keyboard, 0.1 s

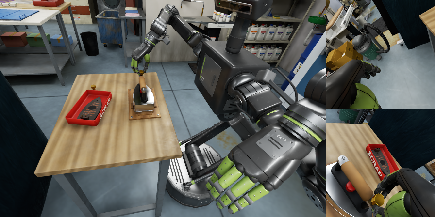R -87 396 747, 0 100 0, -83 0 -55, 18, tips 14 30 124, 24 64 125, 6 63 125, -10 41 57, -22 41 53. L 165 307 154, -1 100 0, 89 1 45, 96, tips 15 12 123, 21 -106 124, 4 -106 125, -13 -107 122, -28 -104 102. Base. Camera 1406, 4 65 76, 100 -6 0

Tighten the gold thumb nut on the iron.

R> s1 e11 x15 little 0 0 -1
